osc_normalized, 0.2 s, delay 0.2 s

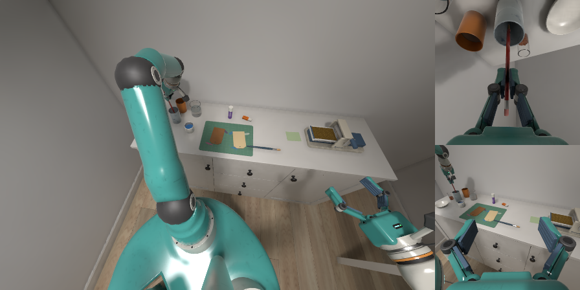R 452 -50 312, 39 91 -14, 92 -39 2, 96. L 276 728 178, -15 49 -86, -96 -29 0, 6. Camera 103 56 691, 33 44 -84, 80 -60 0

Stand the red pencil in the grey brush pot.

[0.000, 0.000, 0.000, 0.000, 0.000, 0.000, -1.00, 0.002, -0.021, -0.102, 0.000, 0.000, 0.000, 1.00]
